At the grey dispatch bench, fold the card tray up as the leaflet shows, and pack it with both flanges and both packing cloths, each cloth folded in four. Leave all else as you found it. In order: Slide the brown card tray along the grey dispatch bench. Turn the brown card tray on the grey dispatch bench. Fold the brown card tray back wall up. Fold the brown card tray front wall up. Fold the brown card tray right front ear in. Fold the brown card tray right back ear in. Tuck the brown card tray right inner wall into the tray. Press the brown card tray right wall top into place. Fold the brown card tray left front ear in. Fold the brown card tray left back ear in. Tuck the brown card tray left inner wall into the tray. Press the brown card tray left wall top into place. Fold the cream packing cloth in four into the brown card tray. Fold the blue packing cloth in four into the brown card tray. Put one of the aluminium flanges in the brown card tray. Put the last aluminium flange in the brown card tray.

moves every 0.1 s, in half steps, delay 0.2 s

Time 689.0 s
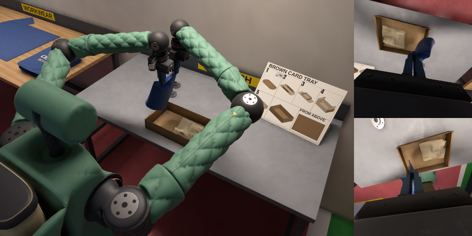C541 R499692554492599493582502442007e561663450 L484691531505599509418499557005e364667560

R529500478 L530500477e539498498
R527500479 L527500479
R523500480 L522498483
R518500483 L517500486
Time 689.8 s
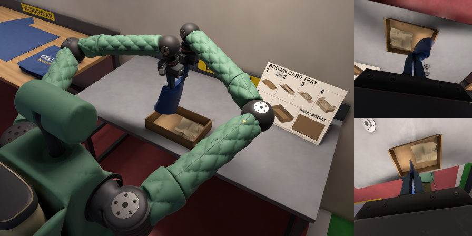C541 R509692547492599493582503442007e569664441 L494692524505599509418499557005e376665559

hold
R501496497
hold
hold
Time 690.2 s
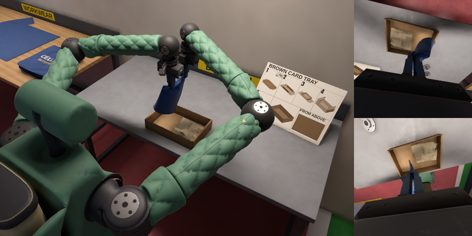C541 R509692548492599493582502442007e569664441 L494692524505599509418499557005e376665559

hold
hold
hold
L499498496
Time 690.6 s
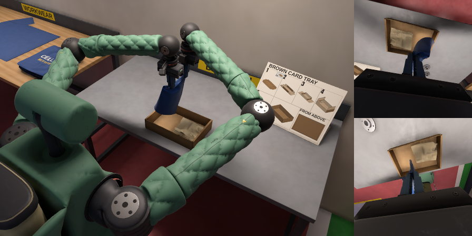C541 R509692548492599493582502442007e569664441 L494692524505599509418499557005e376665559

hold
hold
hold
L499498498
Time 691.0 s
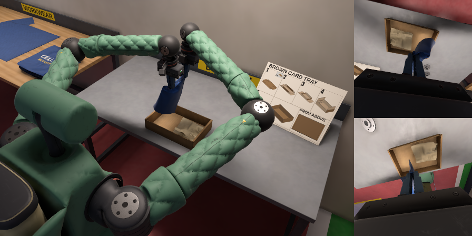C541 R509692548492599492582502442007e569664441 L494692524505599509418499557005e376665559

hold
hold
hold
hold
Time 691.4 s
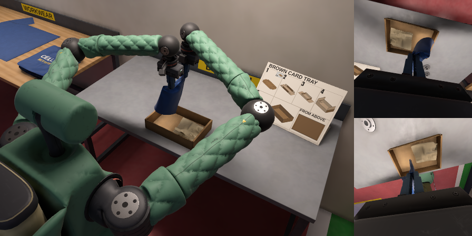C541 R509692548492599492582502442007e569664441 L494692524505599509418499557005e376665560

hold
hold
hold
hold
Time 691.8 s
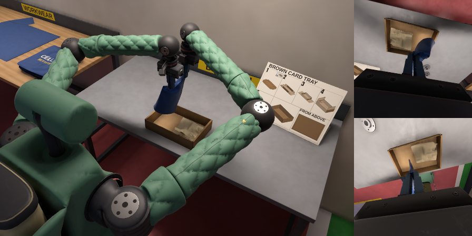C541 R509692548492599493582502442007e569664441 L494692524505599509418499557005e376665560

hold
hold
Re494502509
R499498498499500498500e491490508 L501498497497500495500
R498498497498500497500e490484507 L499498496491500487500
